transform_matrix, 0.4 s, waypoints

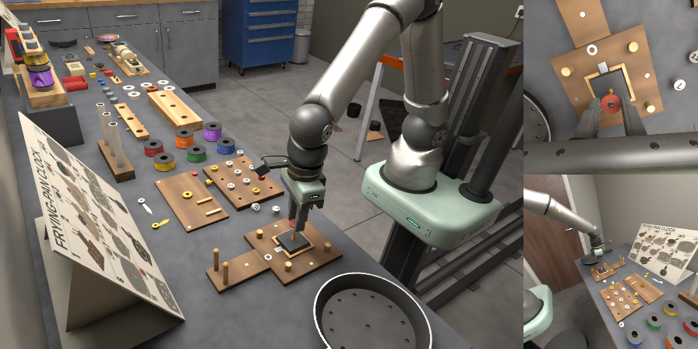R 512 55 83, 0 0 -100, -25 -97 0, 27. Camera 915 482 600, -48 -67 -57, -84 54 6
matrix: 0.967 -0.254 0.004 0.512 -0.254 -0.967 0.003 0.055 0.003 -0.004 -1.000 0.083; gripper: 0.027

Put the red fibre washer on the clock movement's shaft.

matrix: 0.970 -0.245 0.002 0.512 -0.245 -0.970 0.004 0.055 0.001 -0.005 -1.000 0.072; gripper: 0.017
